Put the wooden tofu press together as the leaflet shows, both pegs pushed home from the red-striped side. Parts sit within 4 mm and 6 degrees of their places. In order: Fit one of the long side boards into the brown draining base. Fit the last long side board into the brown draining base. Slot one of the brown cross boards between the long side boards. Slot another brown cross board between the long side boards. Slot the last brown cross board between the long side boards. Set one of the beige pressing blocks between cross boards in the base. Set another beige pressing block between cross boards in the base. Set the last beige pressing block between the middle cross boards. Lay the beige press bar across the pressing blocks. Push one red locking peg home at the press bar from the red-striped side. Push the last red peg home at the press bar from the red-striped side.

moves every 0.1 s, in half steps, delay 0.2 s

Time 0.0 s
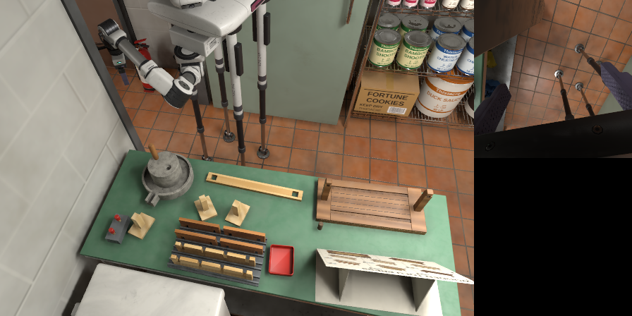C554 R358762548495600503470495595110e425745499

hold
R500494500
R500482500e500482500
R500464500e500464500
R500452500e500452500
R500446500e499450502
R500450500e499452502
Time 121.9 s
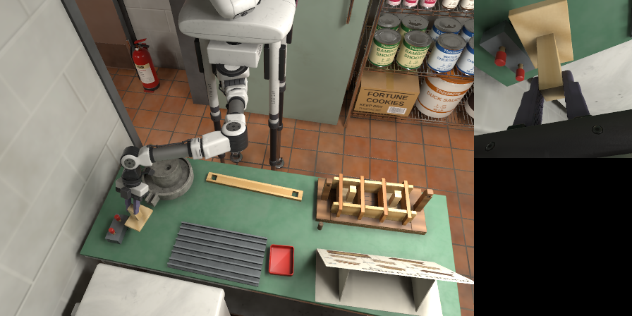C554 R386794398481589459592501460023e484745445

R612482509e597486528
R614486508502496497500e598492533
R616488509502496497500e595496538
R614488508502496497500e591496543
R613488510502496497500e588498548
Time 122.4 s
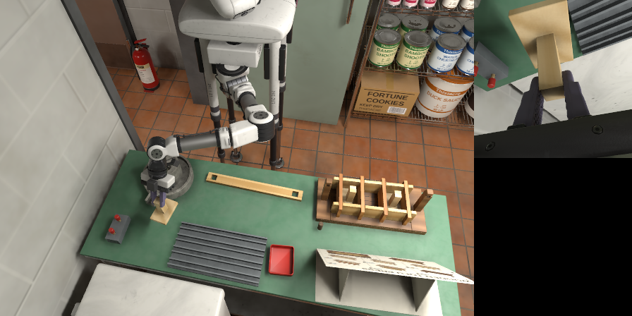C554 R414786401485590459593499463023e508739452

R614488508e585500553
R613486510501496498500
R614486508501496496500
R612486509501496496500e570508561
R612488509502496497500e565504564
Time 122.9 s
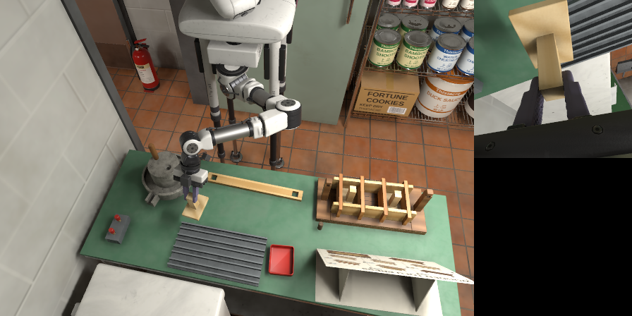C554 R444782403488591460594497466023e531739465

R612488509e560508566
R612486509501496498500e556510568
R613486510502496497500e550512566
R613486510502496497500e545512566
R612486509502496497500e539510564
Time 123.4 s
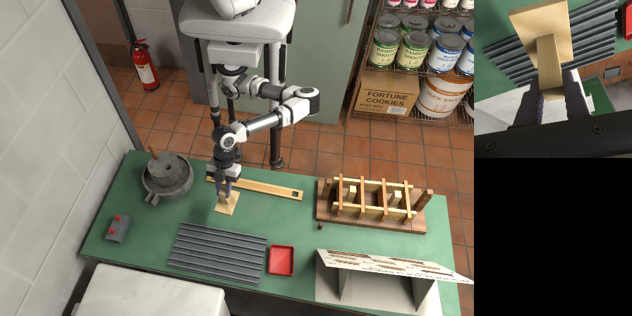C554 R474778406491591460595495468023e549742482

R612486509e535510564
R612486509501496498500e530512560
R612486509501496498500e526512558
R612486509501496496500e521510552
R613486510501496496500e517508547
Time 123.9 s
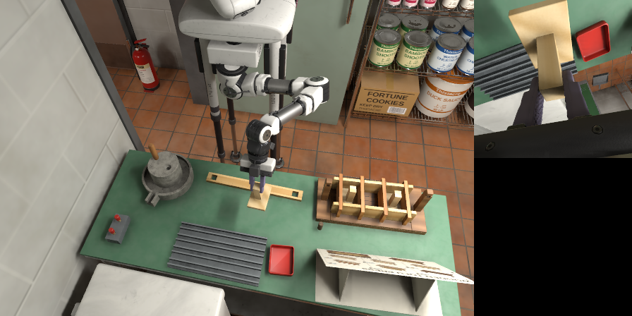C554 R507774408495592461596493472023e561746502

R613486510502496497500e515508543
R612486509501496498500e511504538
R612486509499496497500e509504534
R610486510501496496500e507506529
R610484510502496497500e505500522
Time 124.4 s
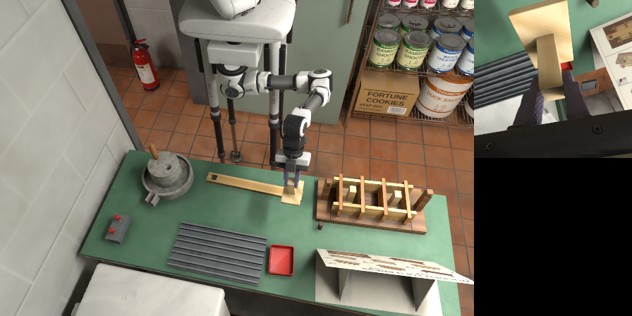C554 R534771410498592461596491474023e564748512

R612486509502496497500e502496518
R612486509499496497500e502500511
R612486509499496497500e501500506
R612486509501496496500e498492499
R612486509502496497500e496488492
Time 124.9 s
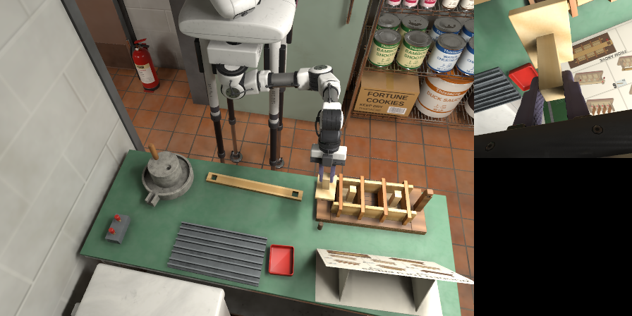C554 R563767413501592462597489477023e565748517

R610488510502496497500e495490485
R610496510501496496500e495494485
R604518509501494496500e497504483
R595542508501494496500e500516486
R569568505501496496500e506530494
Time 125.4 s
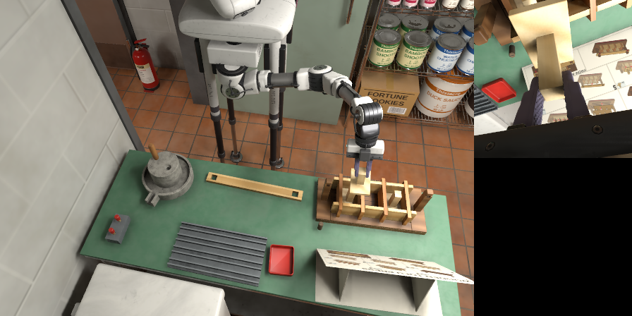C554 R593764416504593463597487480023e564746515

R542580501e508540505
R519572500499498497500e508538513
R503550499
R500524500501498498500
R500508500
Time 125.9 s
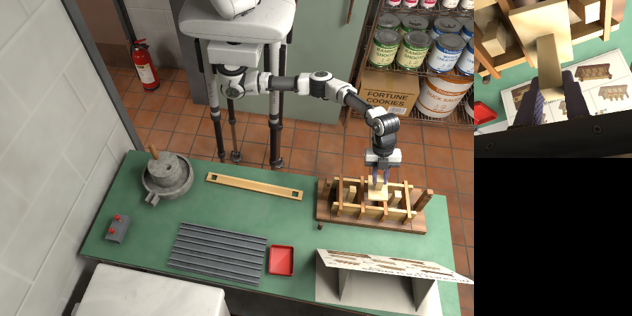C554 R610780417508593463597485483023e566754514

hold
hold
R498508503496502502500
R497518508493502503500
R500522507
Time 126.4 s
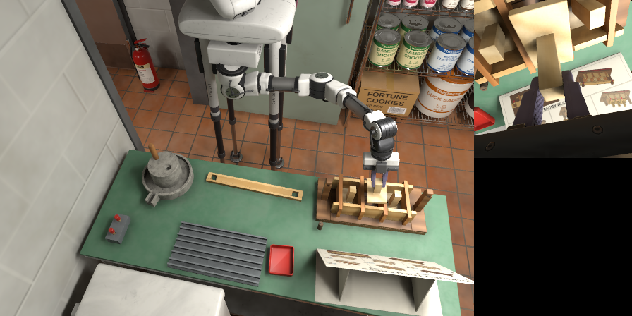C554 R610784417509593463597484484023e566756515

R499518502
R495514497
R494508494499500502500
R501506498495500511500
R511510505492500519500
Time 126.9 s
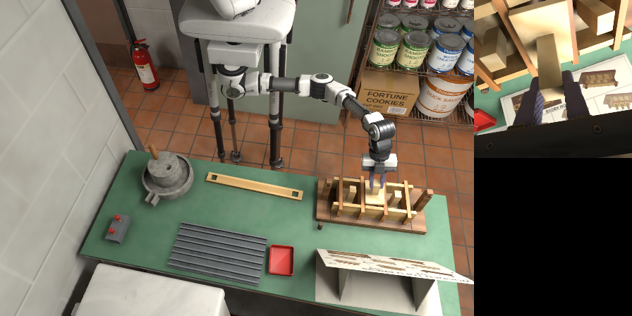C554 R609788418508592461598485484023e567760518

R513518509489502524500
R512522508489502521500
R508530505493500514500
R503536502
R502544501e501518506
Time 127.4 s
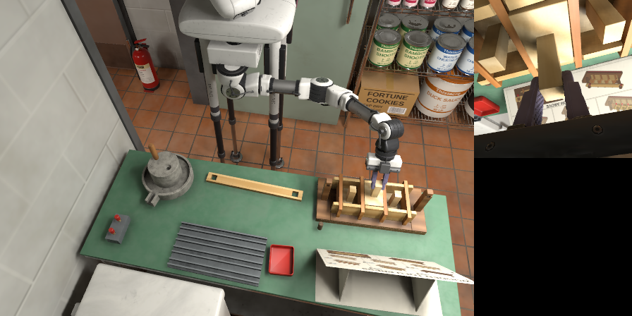C554 R611792419494588454599499484023e567765517

R501548503e502518508
R501544503
R500538500
R498524499
R498516499
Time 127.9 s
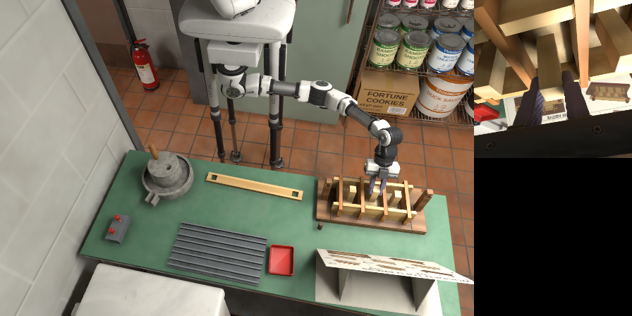C554 R612803419492588453599501484023e567771519

R500508500
hold
hold
R500504500500502500525
hold
hold
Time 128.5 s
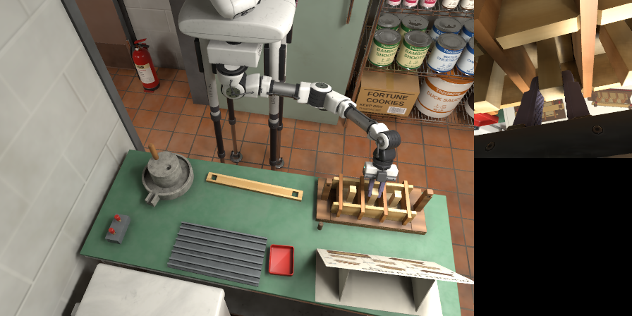C554 R612807419492588453599501484023e567773519

hold
hold
hold
hold
hold
R504476512500500500524
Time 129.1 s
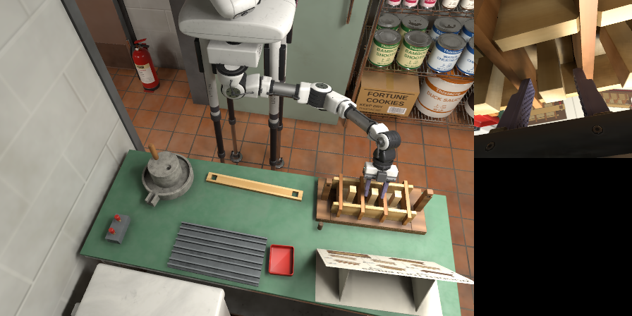C554 R612807419491588453599501484048e567773519

R506452523500498500500
R505424525500492500500e505462518
R504408519502486501500
R500394512502480501500e501436506
R489396505502476501500
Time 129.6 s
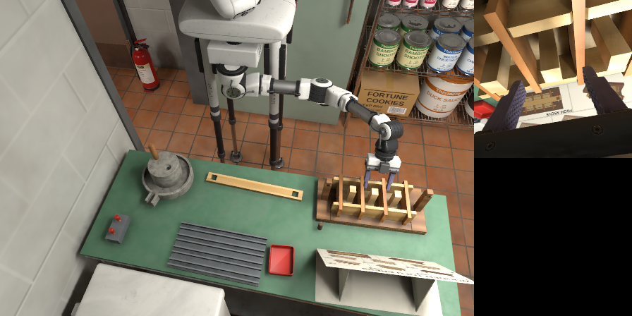C554 R613796423493588453599501487072e568769522

R464424507502470501500
R435458512502464501500
R414494515502462501500e502494563
R402518517502466501500e500498562
R400534518502468501500
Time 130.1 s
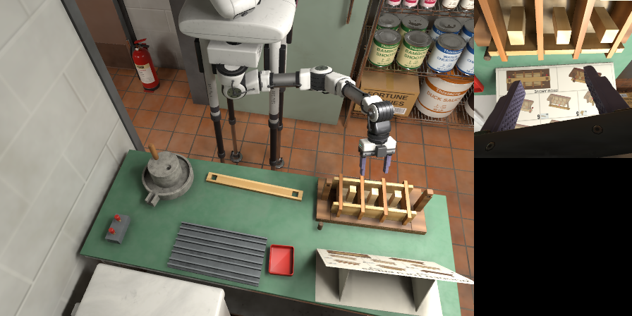C554 R603776426505589454599502514072e568758528

R398538517502470501500
R398542517502470501500e499502528
R399542520501470503500e498498521
R399540520501470503500e499496509
R399540520502470504500e500496493
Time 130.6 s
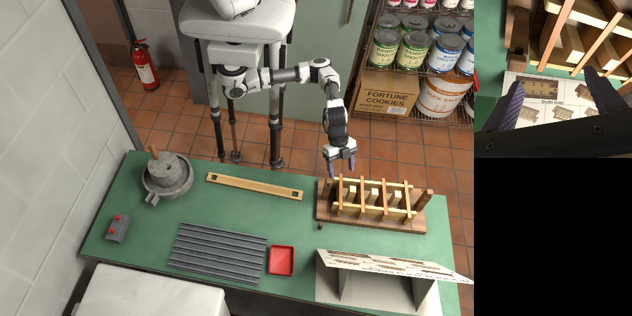C554 R576785430518589459591502542072e568758540

R398540517503470502500e502494479
R398540517502470501500e501490469
R399540520502468501500e500488460
R399538520502468501500e501490448
R399538520502470501500e498494434
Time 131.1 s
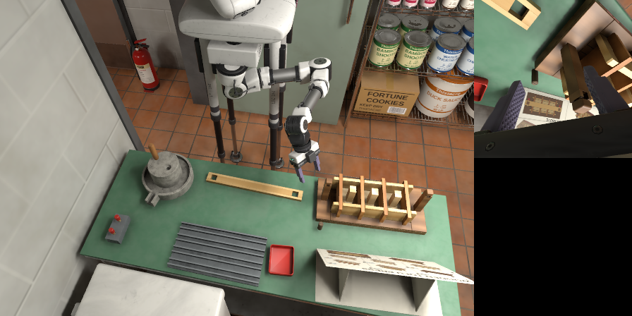C554 R549796435527590467575502566072e568756538

R397540518501470503500e494494425
R397540518502470504500e491500412
R399538520503470502500e484492404
R397538518502470501500e473468396
R399538520501468503500e458448393
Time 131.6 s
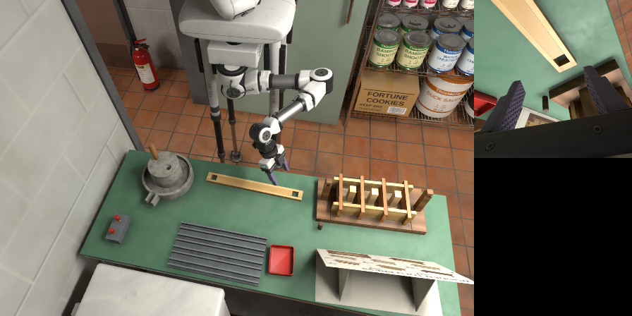C554 R519808441534592478551501586072e566754514

R402536517501470503500e451450396
R411534516501472503500e450480401
R431528514502480501500e461504422
R453518510502486501500
R478508505
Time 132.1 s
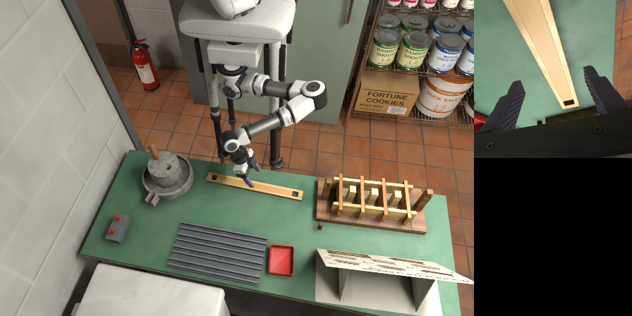C554 R497816445537592488530500596072e556746492

hold
hold
R508522496501500503500
R514544493501498503500
R519550493
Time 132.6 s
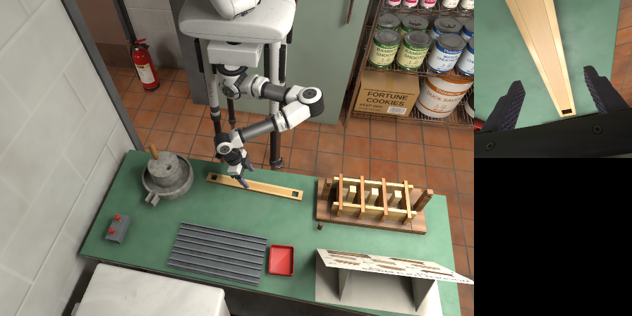C554 R493818446537592490525500597072e552747485

R518546495
R515540495
R514532497e504510505
R508518498
hold
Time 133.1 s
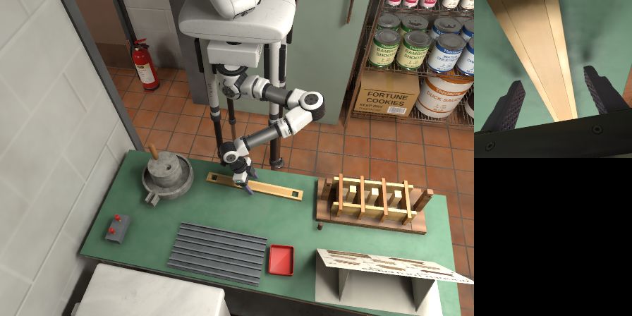C554 R497830445537593491524500597072e554754486

hold
R500500500500500500460
R500500500500500500460
R500500500500500500460
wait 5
R500500500500500500460
R500500500500500500460
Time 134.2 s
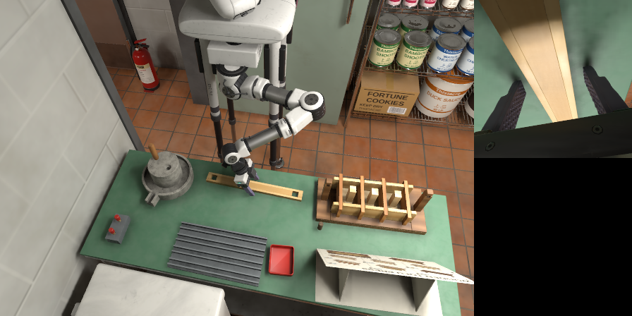C554 R498832444537593491524500597064e555754487

R500500500500500500490
R500500500500500500490
R500488500500500500490
R500464500
R501432498
R500406500500498500500e499452516
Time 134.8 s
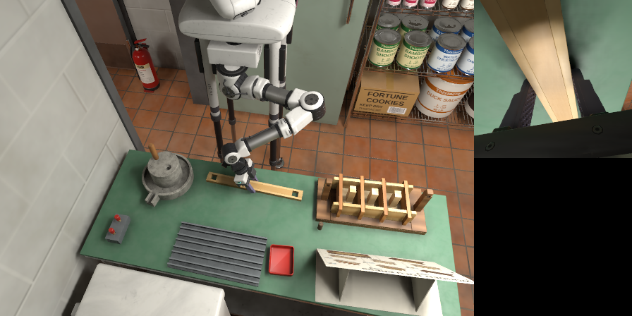C554 R498831444536593491524500597043e555754487

R500394500e497442519
R500390500500498500500e494442520
R501390498e494450520
R504390498501498498500e494452520
R525404495501498498500e501462532
